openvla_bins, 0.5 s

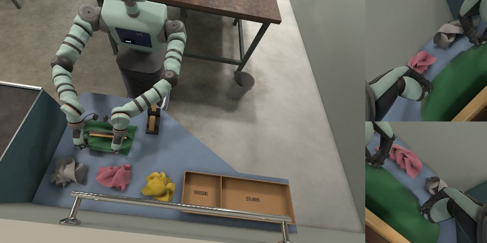R -480 114 827, -4 44 89, -11 89 -45, 0, tips 11 40 102, 16 45 104, 3 46 104. L -327 137 835, -18 42 89, 11 -89 44, 0, tips 12 -42 101, 18 -44 105, 4 -45 104. Base. Camera 875, 11 -43 -90

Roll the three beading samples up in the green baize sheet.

132 108 121 122 127 128 0 128 128 128 128 128 128 128 128 128 131 108 121 122 127 128 0 128 128 128 128 128 128 128 128 128 128 128 128
